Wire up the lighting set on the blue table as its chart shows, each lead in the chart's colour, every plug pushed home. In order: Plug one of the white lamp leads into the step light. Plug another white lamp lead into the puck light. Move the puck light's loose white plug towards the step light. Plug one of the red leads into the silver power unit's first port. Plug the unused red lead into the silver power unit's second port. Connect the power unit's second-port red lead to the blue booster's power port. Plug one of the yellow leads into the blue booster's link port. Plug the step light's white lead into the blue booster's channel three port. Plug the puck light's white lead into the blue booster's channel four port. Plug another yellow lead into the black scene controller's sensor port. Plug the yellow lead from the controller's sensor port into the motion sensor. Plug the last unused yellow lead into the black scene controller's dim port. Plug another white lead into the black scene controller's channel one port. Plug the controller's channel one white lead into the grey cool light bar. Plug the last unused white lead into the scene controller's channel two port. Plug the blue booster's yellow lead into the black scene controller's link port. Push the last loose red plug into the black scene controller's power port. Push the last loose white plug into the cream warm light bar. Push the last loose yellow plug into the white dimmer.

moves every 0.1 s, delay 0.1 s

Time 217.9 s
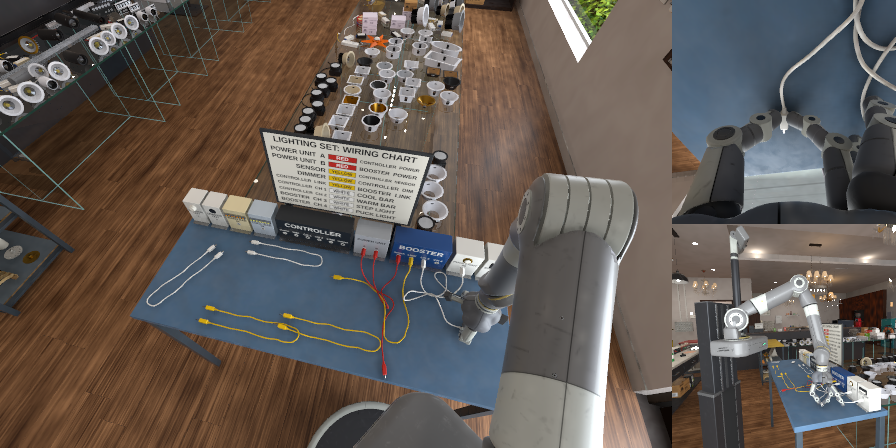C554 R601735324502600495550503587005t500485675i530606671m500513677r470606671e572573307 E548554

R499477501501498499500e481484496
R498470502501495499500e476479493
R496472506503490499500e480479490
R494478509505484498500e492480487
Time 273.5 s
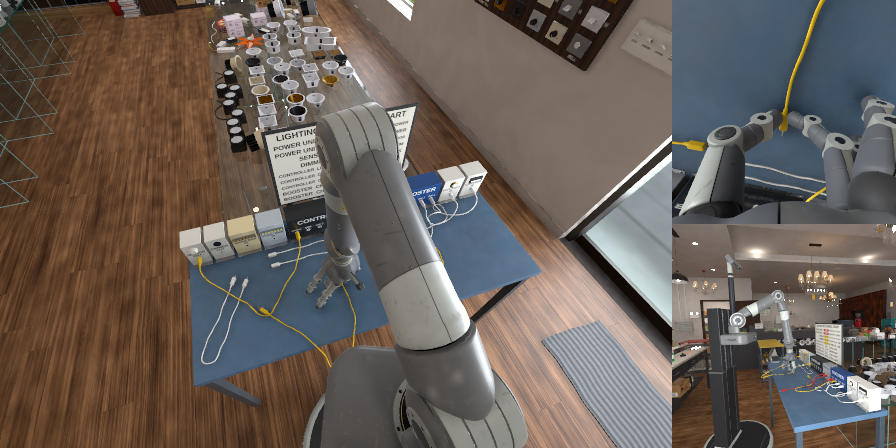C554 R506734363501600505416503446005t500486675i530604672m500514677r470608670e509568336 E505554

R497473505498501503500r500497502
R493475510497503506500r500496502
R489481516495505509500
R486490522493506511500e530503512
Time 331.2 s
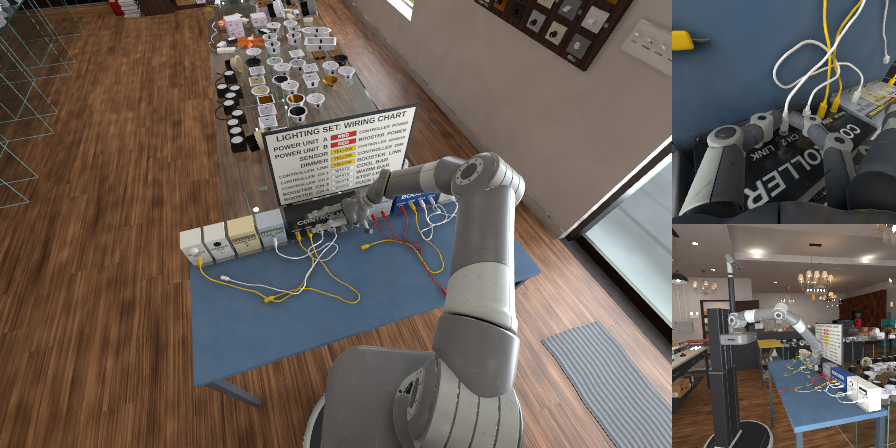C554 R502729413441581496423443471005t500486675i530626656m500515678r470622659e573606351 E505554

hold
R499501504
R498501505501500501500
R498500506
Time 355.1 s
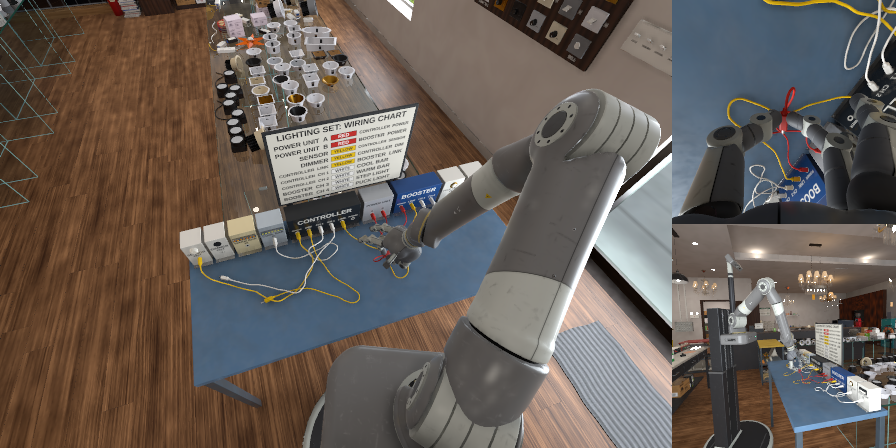C554 R542718381473593526426463555005t500485675i530594676m500513677r470595676e585565330 E505554

R482504523503471507500e521530507
R485506526502471508500e518534510
R487506528501471507500e513539514
R488507528500472507500e506541517
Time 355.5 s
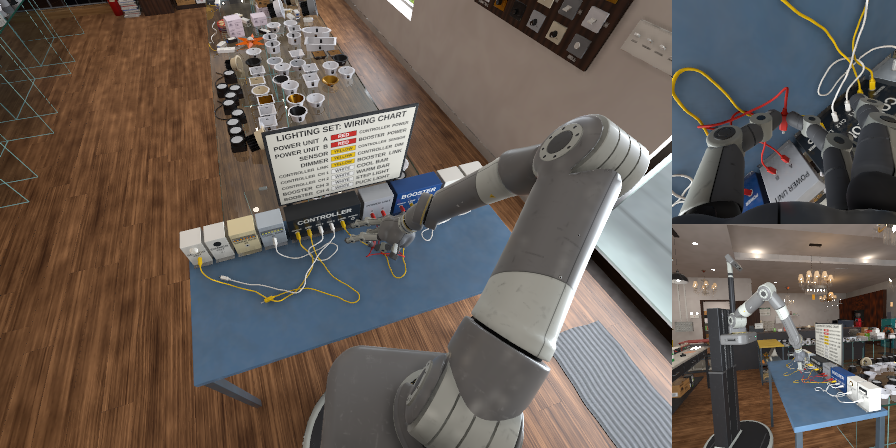C554 R533720392455588513413453516005t500485675i530594676m500513677r470595676e591579335 E505554

R487508527500473507500
R487509525500476506500
R491511521499482504500
R493511514499489503500
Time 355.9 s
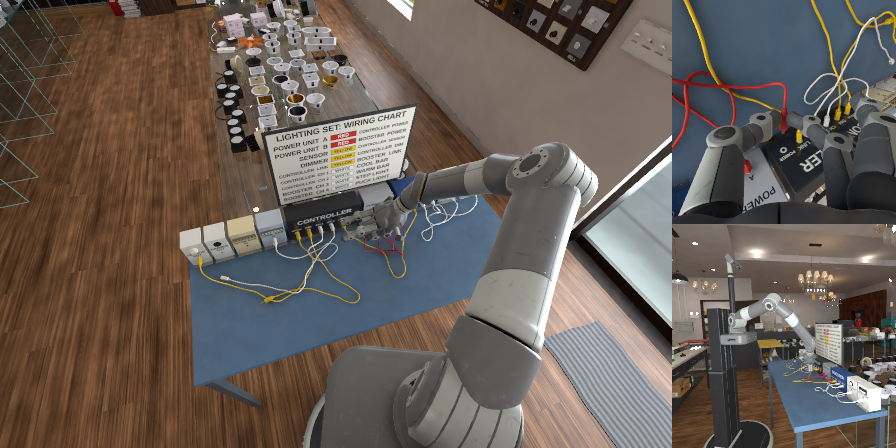C554 R528723403446584493418446482005t500485675i530594676m500513677r470595676e588597343 E505554

R495509507500494501500
R498504503
hold
hold
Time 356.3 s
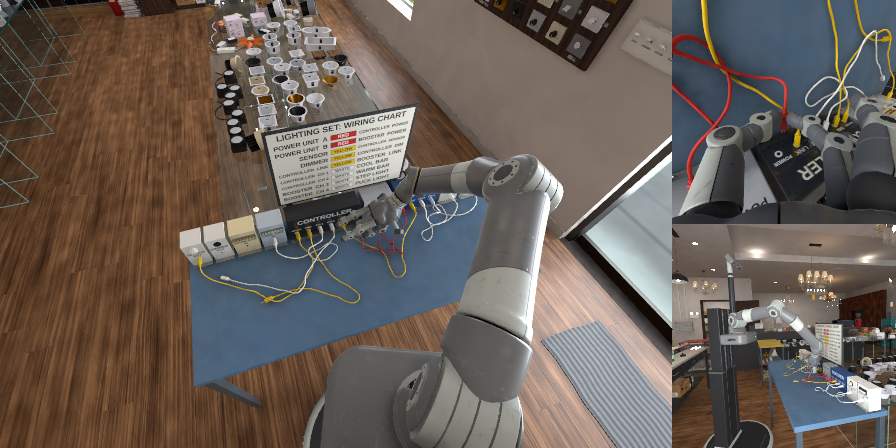C554 R526726406445583487421444475005t500485675i530594676m500513677r470595676e586602345 E505554

hold
Ri500512494r500514493
Ri500514493r500514492
Ri500514492r500514492
Ri500513491r500513491
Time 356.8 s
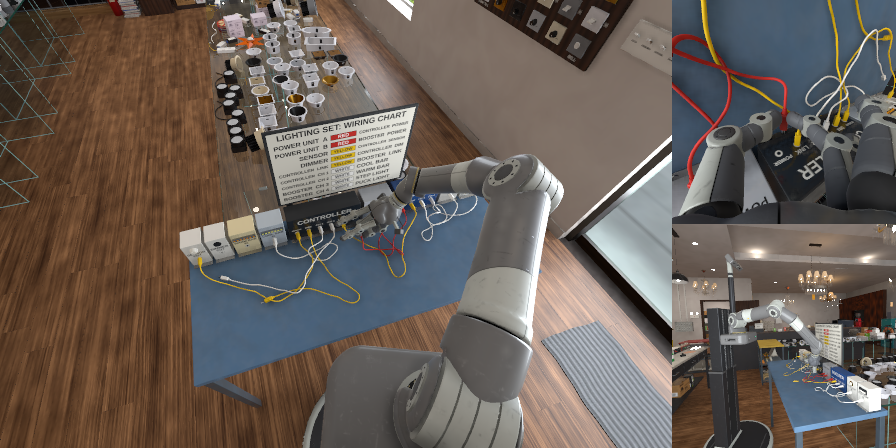C554 R526726406446583488421444475005t500485675i530605671m500513677r470607670e586602345 E505554

Ri500513491r500513491
Ri500512491r500512490
Ri500508494r500509492
Ri500507494
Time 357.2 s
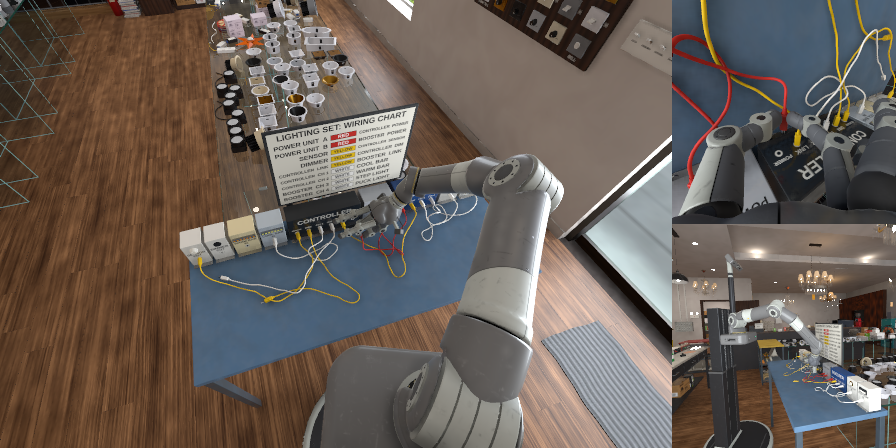C554 R526726406445583488421444475005t500485675i530620661m500513677r470622660e586602345 E505554

hold
hold
R497502510500500501500i500502498r500506494
R494505520
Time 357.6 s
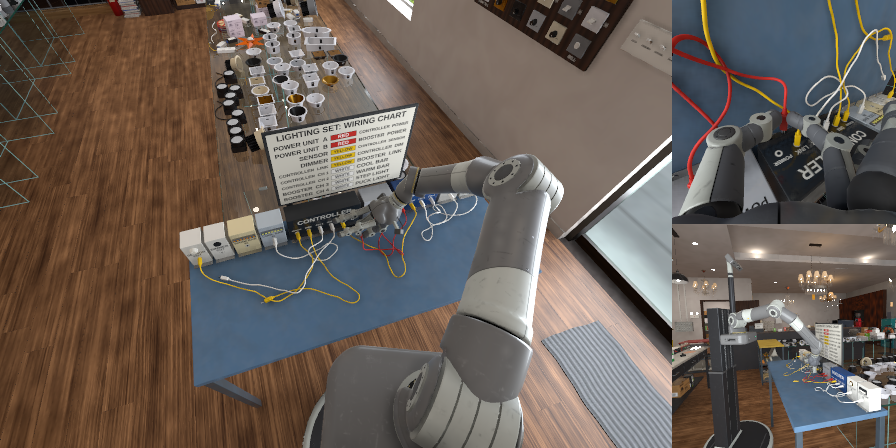C554 R526726407445583488421444475005t500485675i530625656m500513677r470621660e585603346 E505554

R493506524500499501500
R493505523
R495503517
R496501510
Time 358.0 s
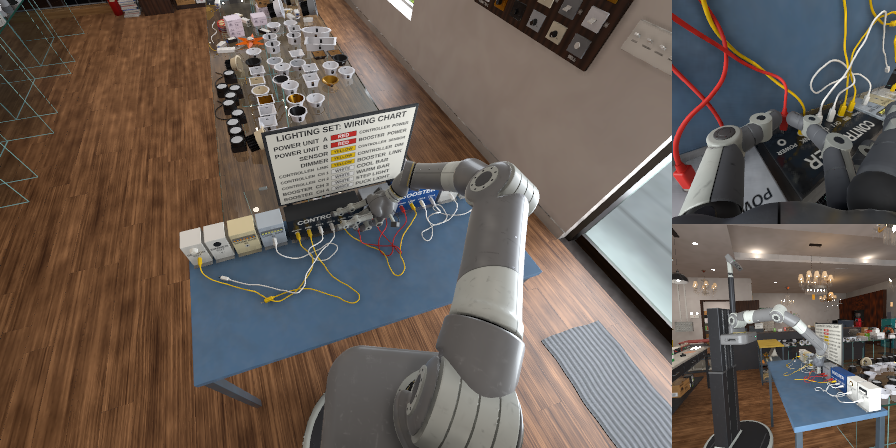C554 R523729416444582487422443475005t500485675i530626655m500513677r470622659e579612350 E505554

R498500507
R499500504
R499500503501500500500
R499500504
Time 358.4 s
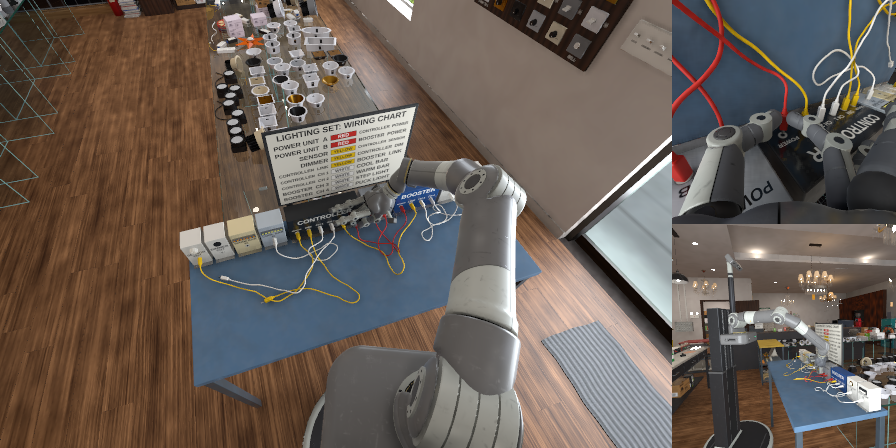C554 R522729419444582487422443475005t500485675i530626655m500513677r470622659e577613351 E505554

R499500505
R498501506501499501500
R498501505
hold
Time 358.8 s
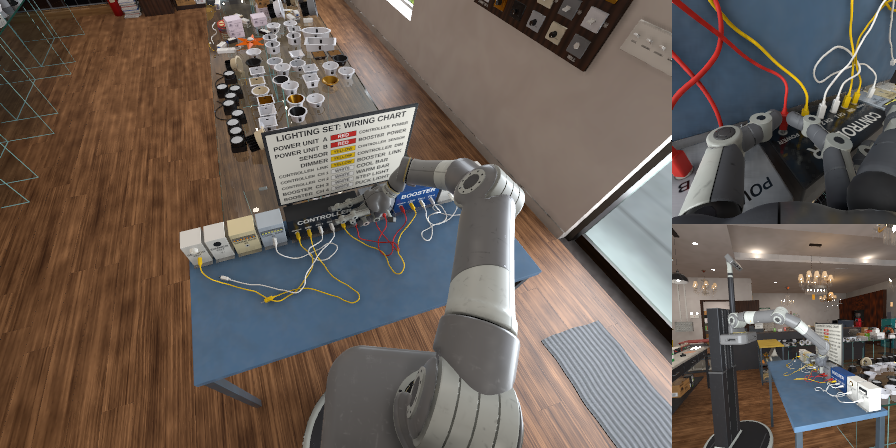C554 R522729420445582488422444474005t500485675i530626655m500513677r470622659e576613351 E505554

hold
R499501506
R499501507501500501500
R498501508
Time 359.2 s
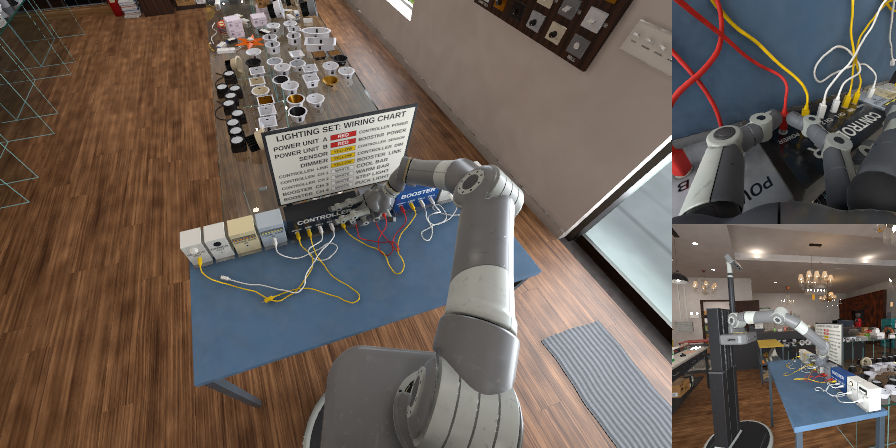C554 R522728421445582488422443474005t500485675i530626655m500513677r470622659e576614351 E505554

R497501509
R497502509
R497502509502500501500
hold
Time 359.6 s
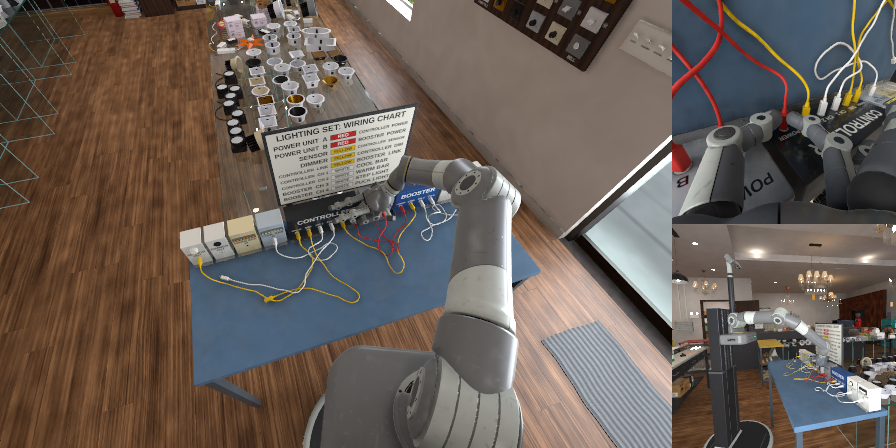C554 R522729422445582488422444474005t500485675i530626655m500513677r470622659e575614351 E505554

R499501505
R499501504500500501500
R500501502499500500500
hold
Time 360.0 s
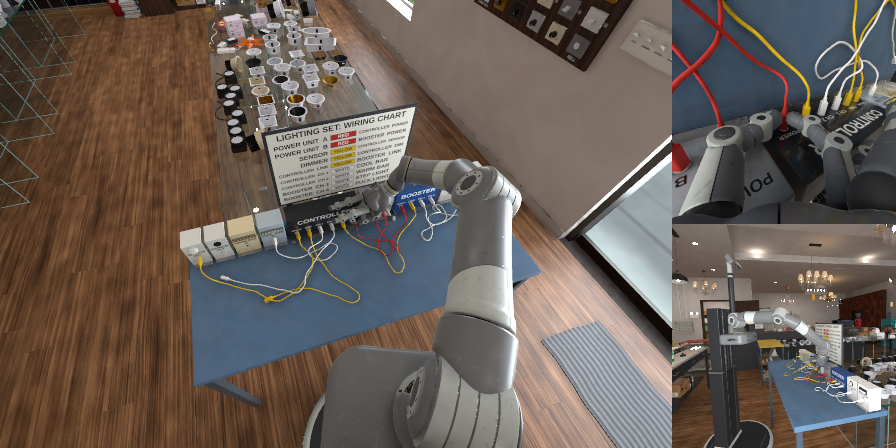C554 R522728422444582489422444474005t500485675i530626655m500513677r470622659e575614351 E505554

hold
R500501501500500501500t500511496m500482493r500503498
R501501500t500500499m500499500r500501500
Rt500499500m500501500
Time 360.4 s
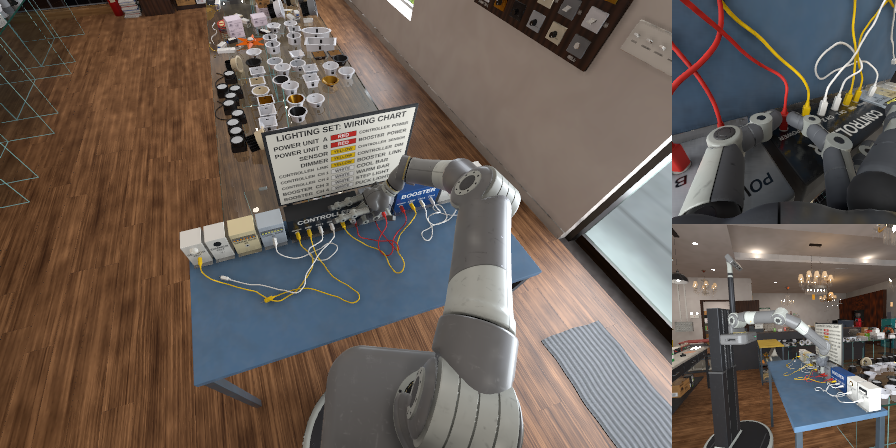C554 R522728422445582488422443474006t500485675i530626655m500514677r470624658e576614351 E505554

Rt500497500m500502500
Rt500496500m500503500r500499501
Rt500494500m500505500r500501499
R503497499t500492500i500499501m500505500r500502498
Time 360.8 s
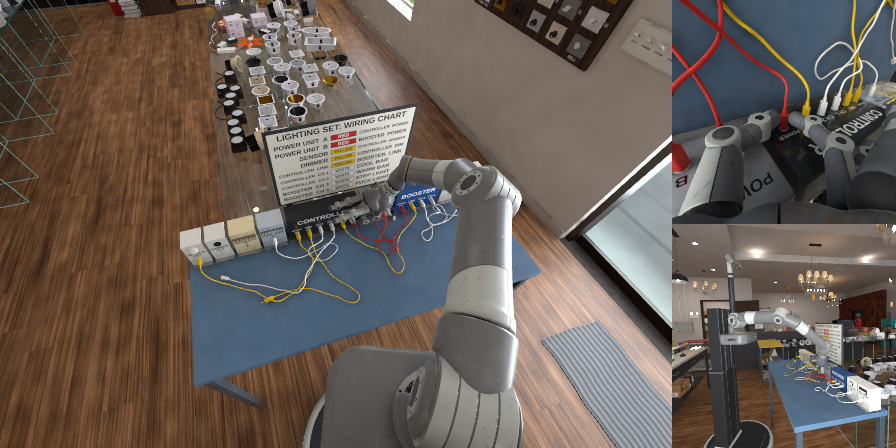C554 R522728422445582488422444474011t500483675i530626655m500517678r470622660e576614351 E505554

R507492497t500492501
R509486488500499500500t500493501r500503497
R507483477500498499500t500498500
R495486471500496498500i500500501r500504496
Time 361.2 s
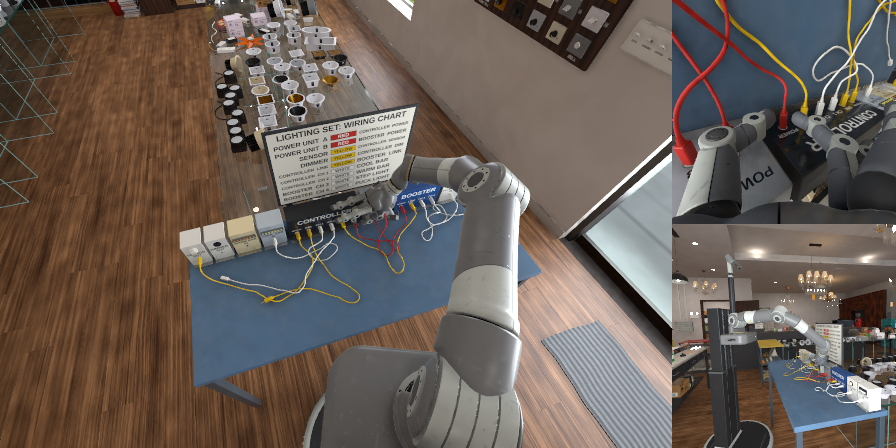C554 R525724418445583488422444473024t500475676i530625656m500521678r470621660e581605348 E505554

R479491470501493496500t500502500r500505496
R460495473502489494500
R447497477503487493500r500503497
R442499479503487492500
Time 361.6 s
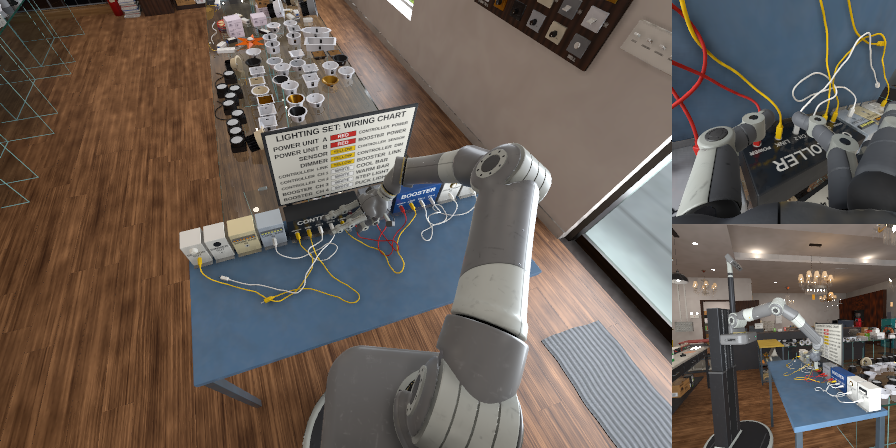C554 R512721405453587484422450461023t500476676i530625656m500521678r470625657e572594349 E505554

R441499480504486492500
R441499479504486492500
R441499479505487493500
R440499479506487493500
